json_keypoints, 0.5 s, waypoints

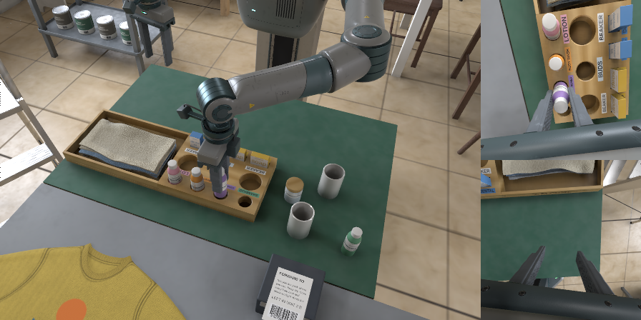R 428 -262 928, 0 0 -100, -18 -98 0, 66. L 737 83 851, 0 0 -100, -100 -4 0, 31. Camera 1239 329 1579, -61 -24 -76, -38 92 2
{"right": {"points": [428.3, -261.9, 1047.7, 436.0, -219.6, 927.7, 420.8, -304.7, 927.8]}, "left": {"points": [737.5, 83.1, 970.9, 712.0, 82.4, 850.9, 762.9, 84.4, 850.9]}}

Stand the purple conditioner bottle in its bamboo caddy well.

{"right": {"points": [428.4, -261.4, 1047.8, 436.1, -219.3, 927.7, 420.8, -304.3, 927.9]}, "left": {"points": [738.2, 83.3, 955.1, 713.6, 82.8, 835.2, 761.9, 84.6, 835.0]}}
